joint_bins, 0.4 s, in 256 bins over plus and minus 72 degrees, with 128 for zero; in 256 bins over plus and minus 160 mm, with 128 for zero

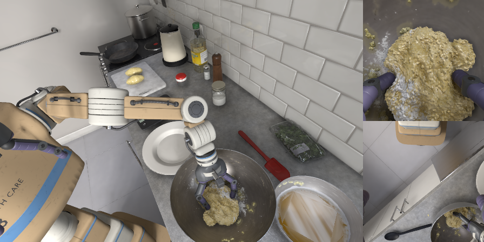R joints 156 -18 -136 56 59 97 -165, 282 35 368, 0 0 -100, 0 100 0, 126, tips 0 -74 146, 0 74 147. L joints 106 -11 133 58 66 9 -98, 571 226 39, 26 -33 -91, -77 -64 1, 69, tips 0 43 146, 0 -42 147. Torso joints 515. Camera 640 -10 649, -35 62 -70, 93 32 -17

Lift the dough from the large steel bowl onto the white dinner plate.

128 128 128 128 128 128 128 255 128 128 128 128 128 128 126 127 124 127 131 124 130 29 128 118 126 128 137 125 128
